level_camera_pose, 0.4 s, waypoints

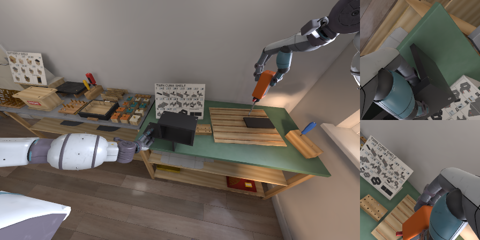R 332 222 452, -1 100 3, -18 -3 98, 33, tips 1 29 150, 31 76 154, 8 88 155. L -189 634 512, 42 0 91, 0 -100 0, 10, tips 20 -36 155, 30 -66 153, 6 -66 154. Base. Camera 756, 0 71 71, 100 0 0
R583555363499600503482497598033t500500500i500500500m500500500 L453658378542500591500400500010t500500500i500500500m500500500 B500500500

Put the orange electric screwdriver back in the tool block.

R583555363500600503482497598018t513539489i499480492m499482494 L449658379542500591500400500000t501481495i499510496m501506498 B500486500
